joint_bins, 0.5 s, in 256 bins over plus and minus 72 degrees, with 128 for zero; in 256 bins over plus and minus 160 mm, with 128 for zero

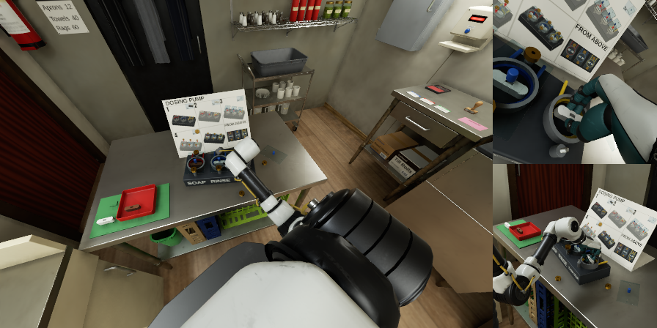R joints 6 17 106 -9 -78 38, 470 -380 89, 8 -5 -100, 81 -58 9, 11, tips 14 33 124, 23 58 125, 7 59 124, -10 44 56, -22 41 51. Torso joints 444. Base. Head -40 50. Camera 50 -54 682, 49 -41 -77, -64 -77 0

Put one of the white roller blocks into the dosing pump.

128 128 128 128 129 128 0 129 128 128 128 128 128 128 128 128 128 128 128 128 128 128 128 128 128 128 128 128
